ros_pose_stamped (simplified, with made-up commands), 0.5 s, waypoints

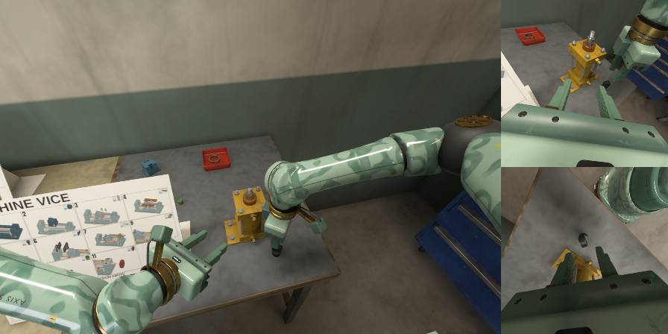R 386 -152 103, 0 0 -100, -80 61 0, 42. L 368 16 173, 62 -62 -49, -71 -70 0, 48. Base. Head -13 44. Camera 126 -19 622, 71 -16 -69, -22 -98 0
right_pose: {position: {x: 0.3862, y: -0.1517, z: 0.1030}, orientation: {x: 0.444, y: -0.896, z: -0.002, w: 0.001}}
right_gripper: {position: 0.0418}
left_pose: {position: {x: 0.3677, y: 0.0156, z: 0.1731}, orientation: {x: 0.796, y: -0.331, z: 0.468, w: 0.194}}
left_gripper: {position: 0.0480}
base: {forward: 0.0000, left: 0.0000, turn_left: 0.000}
head: {pan: -0.221, tilt: 0.760}

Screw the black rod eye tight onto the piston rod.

right_pose: {position: {x: 0.3861, y: -0.1557, z: 0.0385}, orientation: {x: 0.492, y: -0.871, z: -0.001, w: 0.000}}
left_pose: {position: {x: 0.3680, y: 0.0157, z: 0.1730}, orientation: {x: 0.796, y: -0.331, z: 0.469, w: 0.194}}
